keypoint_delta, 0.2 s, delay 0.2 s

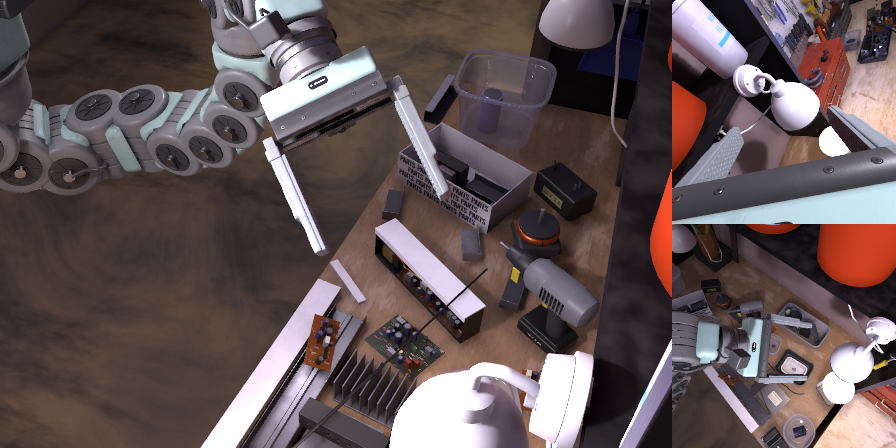R 40 489 500, 40 47 -79, -90 36 -24, 110. Camera 1171, 0 71 71, 100 0 0

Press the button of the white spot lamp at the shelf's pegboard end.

done
